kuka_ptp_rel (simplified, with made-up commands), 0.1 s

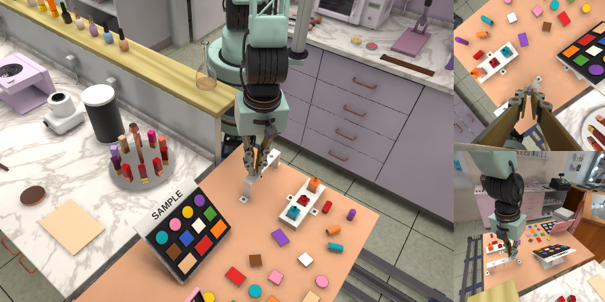R joints -10 28 131 0 21 -6, 580 98 116, 0 0 -100, 27 -96 0, 10. Torso joints 149. Base. Camera 1231 106 854, -68 -9 -72, -15 99 1

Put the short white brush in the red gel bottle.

PTP_REL {A1 -0.34, A2 -1.33, A3 -0.63, A4 -0.04, A5 1.99, A6 0.37}
GRIP(9.2)
